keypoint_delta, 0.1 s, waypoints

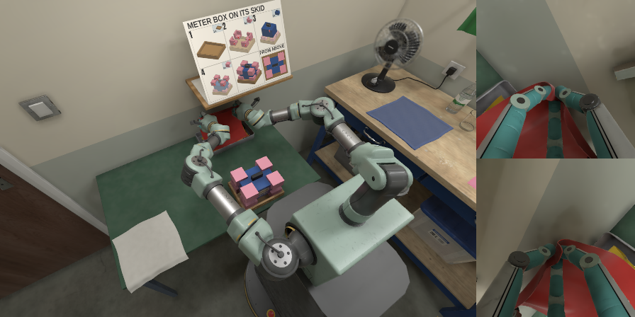R -17 822 946, -47 37 80, 19 93 -32, 0, tips 0 -9 148, 5 6 148, -6 5 149. L -189 816 856, -47 37 80, -19 -93 32, 2, tips 0 7 148, 7 -6 148, -8 -7 149. Base. Camera 993, 0 81 59, 100 0 0

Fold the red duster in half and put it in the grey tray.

R498504504500506498501505498t500512494i489490492m514490491 L499508502501502499499493502t500488494i487510491m513510491 B500499500
